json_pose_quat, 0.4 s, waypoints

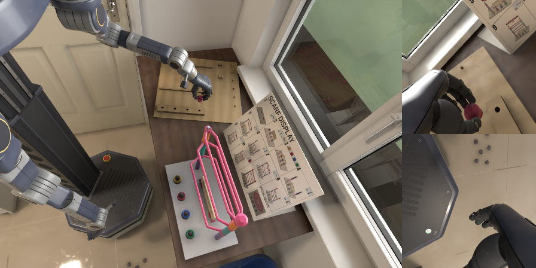R 66 -224 464, -81 12 -58, 50 -38 -78, 96, tips 15 -12 123, 21 106 124, 4 106 125, -13 107 122, -28 104 102. L 436 377 831, 0 0 -100, -97 -25 0, 23, tips 16 -27 124, 21 -65 125, 4 -64 126, -13 -58 122, -27 -60 110. Base. Camera 496 -329 1656, -1 53 -85, 97 22 12
{"right": {"position": [0.066, -0.224, 0.464], "rotation": [0.296, -0.754, -0.470, 0.351], "gripper": 0.096, "thumb": [0.015, -0.012, 0.123], "index": [0.021, 0.106, 0.124], "middle": [0.004, 0.106, 0.125], "ring": [-0.013, 0.107, 0.122], "little": [-0.028, 0.104, 0.102]}, "left": {"position": [0.436, 0.377, 0.831], "rotation": [0.000, -0.791, 0.612, -0.002], "gripper": 0.023, "thumb": [0.016, -0.027, 0.124], "index": [0.021, -0.065, 0.125], "middle": [0.004, -0.064, 0.126], "ring": [-0.013, -0.058, 0.122], "little": [-0.027, -0.060, 0.110]}, "base": [0.000, 0.000, 0.000]}

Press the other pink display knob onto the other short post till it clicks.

{"right": {"rotation": [0.296, -0.754, -0.471, 0.350]}, "left": {"position": [0.450, 0.311, 0.902], "rotation": [0.000, -0.739, 0.674, -0.001], "gripper": 0.008, "thumb": [0.015, -0.042, 0.120], "index": [0.020, -0.057, 0.123], "middle": [0.004, -0.057, 0.124], "ring": [-0.013, -0.058, 0.121]}}
